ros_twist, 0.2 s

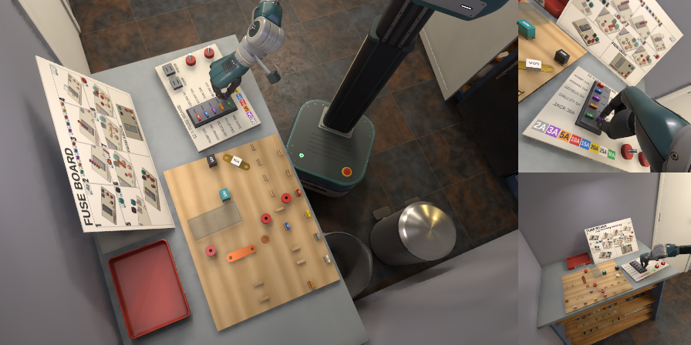R 323 -419 54, 4 -3 -100, 69 -72 5, 0, tips 15 39 124, 16 54 125, 7 45 63, -10 43 56, -22 42 51. Base. Camera 839 -220 1045, -32 -3 -95, -33 94 8

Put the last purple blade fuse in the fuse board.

twist: {linear: {x: -0.004, y: 0.002, z: -0.022}, angular: {x: 0.00, y: 0.00, z: 0.00}}
gripper: {position: 0.000}
thumb: {thumb_x: 0.005, thumb_y: 0.030, thumb_z: -0.010}
index: {index_x: 0.010, index_y: -0.025, index_z: -0.015}
middle: {middle_x: 0.000, middle_y: 0.000, middle_z: 0.000}
ring: {ring_x: 0.000, ring_y: 0.000, ring_z: 0.000}
little: {little_x: 0.000, little_y: 0.000, little_z: 0.000}
cmd_vel: {linear: {x: 0.000, y: 0.000}, angular: {z: 0.00}}
